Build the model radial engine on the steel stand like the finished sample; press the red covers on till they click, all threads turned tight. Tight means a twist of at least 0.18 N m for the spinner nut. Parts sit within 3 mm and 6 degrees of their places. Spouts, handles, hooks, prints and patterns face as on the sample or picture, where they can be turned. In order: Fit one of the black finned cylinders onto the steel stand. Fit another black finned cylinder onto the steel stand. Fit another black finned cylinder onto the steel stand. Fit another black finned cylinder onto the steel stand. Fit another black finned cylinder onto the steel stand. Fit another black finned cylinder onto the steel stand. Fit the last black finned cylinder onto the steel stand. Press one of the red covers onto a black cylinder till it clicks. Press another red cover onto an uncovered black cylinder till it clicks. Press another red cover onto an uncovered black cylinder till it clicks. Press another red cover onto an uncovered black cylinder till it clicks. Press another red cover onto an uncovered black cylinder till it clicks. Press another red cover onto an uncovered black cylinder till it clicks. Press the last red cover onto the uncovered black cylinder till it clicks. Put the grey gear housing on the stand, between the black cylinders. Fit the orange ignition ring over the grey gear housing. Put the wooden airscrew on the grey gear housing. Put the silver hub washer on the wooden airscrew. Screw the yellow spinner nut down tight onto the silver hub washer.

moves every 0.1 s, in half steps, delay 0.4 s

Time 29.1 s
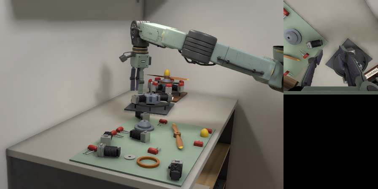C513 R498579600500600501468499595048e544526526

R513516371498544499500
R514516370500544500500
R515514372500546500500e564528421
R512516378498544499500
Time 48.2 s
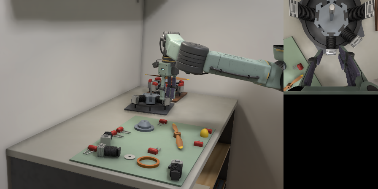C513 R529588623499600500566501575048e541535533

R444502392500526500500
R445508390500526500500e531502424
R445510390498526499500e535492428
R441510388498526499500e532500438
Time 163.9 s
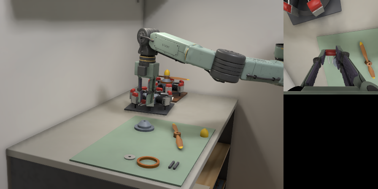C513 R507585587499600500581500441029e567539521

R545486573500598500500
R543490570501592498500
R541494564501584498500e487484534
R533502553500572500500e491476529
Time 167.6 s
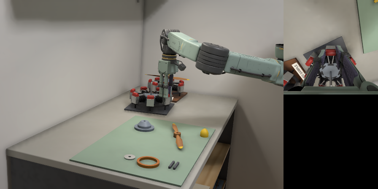C513 R529587623499600500434499425029e558536538

hold
R500504500
R500506500
R500506500
R501504498
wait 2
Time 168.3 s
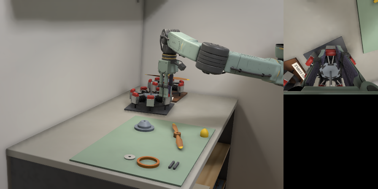C513 R529587623499600500434499425029e558535538

R500500500500500500538
hold
hold
hold
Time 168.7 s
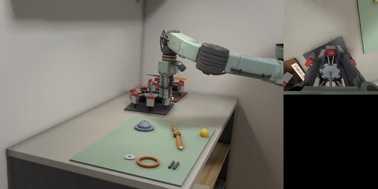C513 R529588623499600500434499425029e558536538

hold
hold
hold
hold
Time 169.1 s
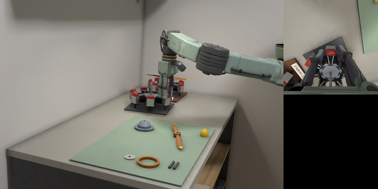C513 R529588623499600500434499425045e558536538

R500498500
R500488500
R499474497
R495464484500494500500
R487466464500486500500
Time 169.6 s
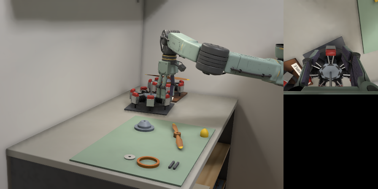C513 R529588623499600500434499425067e558536538

R473478434501476498500
R464494409501468498500
R460508396498464499500
R458516390498460499500
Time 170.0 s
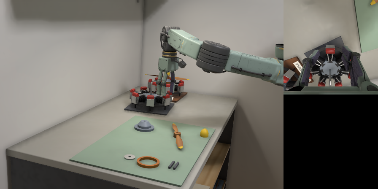C513 R529583622499600500435499424067e559534537

R456518389500460500500
R457518387500460500500
R456518385499460502500
R458518390499462502500
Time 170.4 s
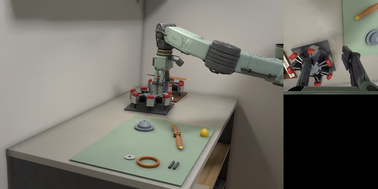C513 R522581604500600500453500412067e565533526

R464518405498466499500
R468518418498470499500
R478518443499480502500
R486516466499488502500
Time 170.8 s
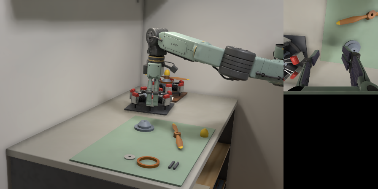C513 R513585580500600500482500402067e574536514

R493514483
R497512496
R500510500500500500500
hold
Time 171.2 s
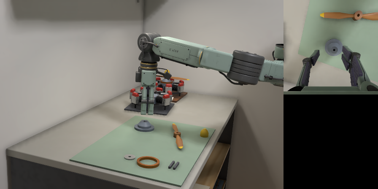C513 R506589562500600500503500400067e578538508

hold
hold
R501518503
R501536503
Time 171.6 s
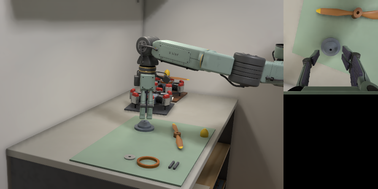C513 R505591560500600500506500400067e579539508

R500544500
R500538500
R500526500
R500512500
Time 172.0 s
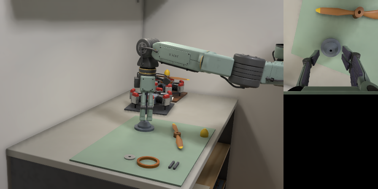C513 R505594560500600500506500400067e579540508

R500502500
hold
hold
R500500500500500500472
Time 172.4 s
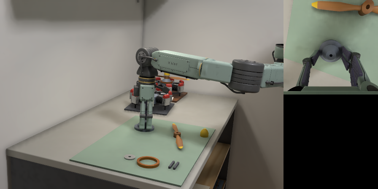C513 R505601560500600500506500400067e578544507

hold
hold
hold
hold
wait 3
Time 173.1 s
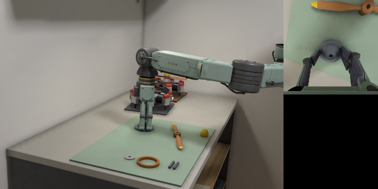C513 R505601560500600500506500400064e579544507

hold
hold
R499492502
R499480502
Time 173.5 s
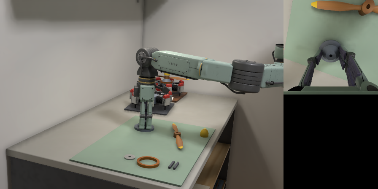C513 R505601560500600500506500400050e579544507

R501462516
R504446540
R508440567
R509444586
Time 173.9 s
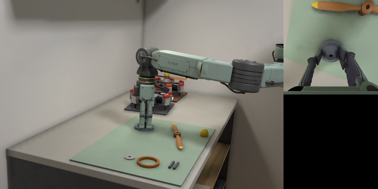C513 R505600560500600500506500400050e578543507

R509450599
R510454607
R512458612
R512460612
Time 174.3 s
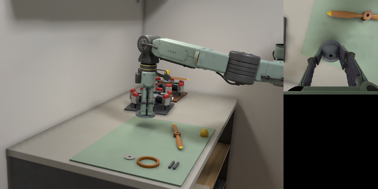C513 R506589570500600500506500400050e576538511

R512460615
R511460614
R510462611
R511464605
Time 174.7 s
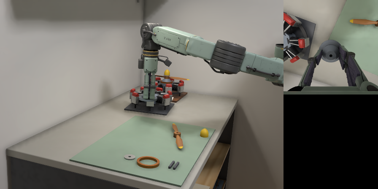C513 R509579594500600500506500400050e567532523

R510472593
R508476585
R507486569
R505494555
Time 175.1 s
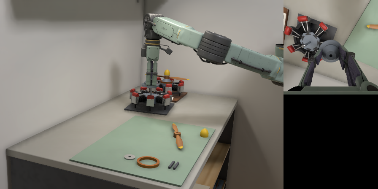C513 R511571618500600500506500400050e559526541

R504504536
R502512517
R500514504500500500500
R500512500
